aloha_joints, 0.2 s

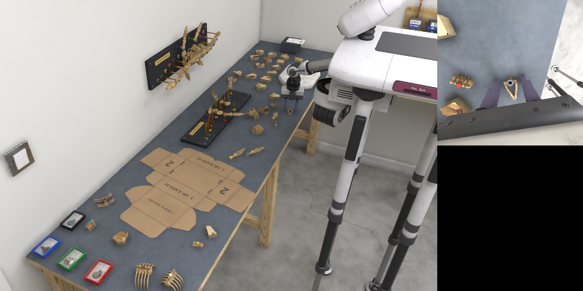R joints 107 105 -110 109 -81 67 71, 500 -395 12, 0 0 -100, -96 -28 0, 42. Torso joints 668. Base. Camera 39 1315 1062, 37 -71 -60, -89 -46 -1
[1.870, 1.834, -1.911, 1.898, -1.413, 1.172, 1.233, 0.38, 0.668, 0.000, 0.000, 0.000]

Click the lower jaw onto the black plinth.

[1.869, 1.833, -1.913, 1.897, -1.413, 1.172, 1.233, 0.02, 0.667, 0.000, 0.000, 0.000]
